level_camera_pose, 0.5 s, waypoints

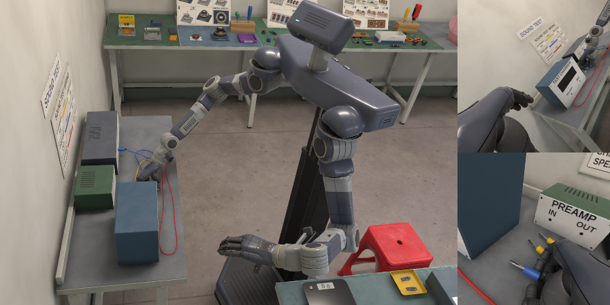R -226 1202 1193, 14 91 -40, -93 -1 -36, 12, tips 17 28 106, 17 66 108, 6 43 74, -10 40 66, -21 39 59. L 118 943 710, -39 90 19, 81 44 -39, 96, tips 15 12 123, 21 -106 124, 4 -106 125, -13 -107 122, -28 -104 102. Base. Camera 1198, 6 62 78, 100 -9 0
R443800548514591460407499464012t500500500i500500500m500500500r500500500l500500500 L530736428461590519581544461096t500500500i500500500m500500500r500500500l500500500 B500500500

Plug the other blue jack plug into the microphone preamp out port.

R444801548515591460407500464012t499499500i500501500
